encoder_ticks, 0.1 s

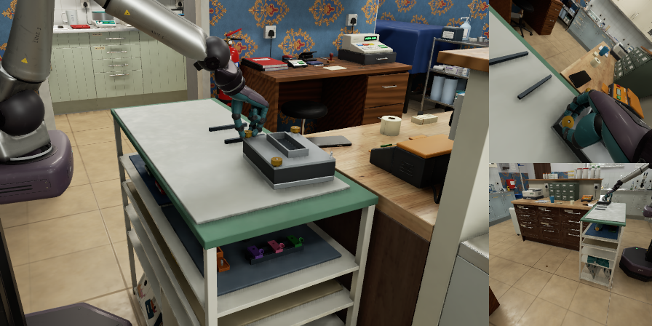R joints 40 29 32 97 10 26 -40, 592 -72 942, -1 0 -100, 95 30 -1, 17, tips 14 31 124, 24 63 125, 6 62 125, -9 41 57, -21 40 52. Torso joints 609. Base. Camera 235 -1030 1294, 32 86 -40, 94 -34 2
2500,2375,2407,3155,2161,2349,1588,17,14,31,124,24,63,125,6,62,125,-9,41,57,-21,40,52,609,0,0,2048

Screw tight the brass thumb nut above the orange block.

2250,2308,2150,3204,2063,2266,1957,2,17,42,121,23,59,124,6,59,124,-10,41,57,-21,41,51,609,0,0,2048
